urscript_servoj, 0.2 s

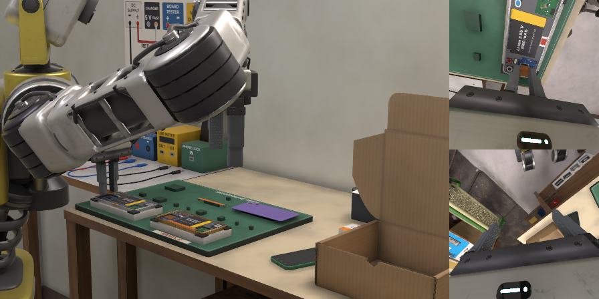R joints 124 55 -89 125 -57 101 -106, 300 -190 288, 0 0 -100, 0 100 0, 110. L joints 108 127 -112 124 77 -90 121, 184 495 54, 0 0 -100, -85 -52 -1, 19. Torso joints 372. Base. Camera 50 -1222 521, 23 95 -21, 97 -23 0
servoj([2.1604, 0.9592, -1.5590, 2.1857, -1.0008, 1.7673, -1.8546]) # right
rq_move(0) # right
servoj([1.8863, 2.2192, -1.9535, 2.1677, 1.3392, -1.5687, 2.1067]) # left
rq_move(210) # left
set_torso([0.372])
set_base([0.000, 0.000, 0.0000])

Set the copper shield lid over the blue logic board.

servoj([1.8856, 2.2163, -1.9634, 2.1589, 1.3391, -1.5579, 2.0982]) # left
rq_move(219) # left
set_base([0.000, 0.000, 0.0002])
